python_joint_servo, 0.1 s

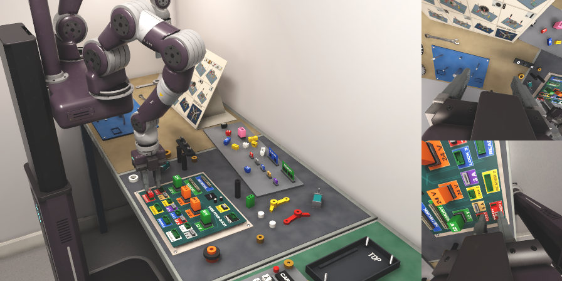R joints 63 47 52 123 0 -41 32, 112 -294 56, -1 0 -100, -100 9 1, 27. L joints -7 17 15 117 0 31 7, 386 146 289, 0 0 -100, 0 -100 0, 94. Torso joints 915. Base. Camera -301 -1407 846, 43 76 -48, 86 -51 -3
right.servo_j([1.098, 0.821, 0.899, 2.139, 0.007, -0.714, 0.561])
right.gripper.move(0.027)
left.servo_j([-0.127, 0.293, 0.257, 2.043, -0.001, 0.549, 0.128])
left.gripper.move(0.094)
torso.move(0.915)
base.move(0.000, 0.000, 0.000)

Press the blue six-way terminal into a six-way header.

right.servo_j([0.773, 0.689, 0.815, 2.239, 0.013, -0.606, 0.989])
left.servo_j([-0.124, 0.295, 0.257, 2.042, 0.001, 0.550, 0.123])
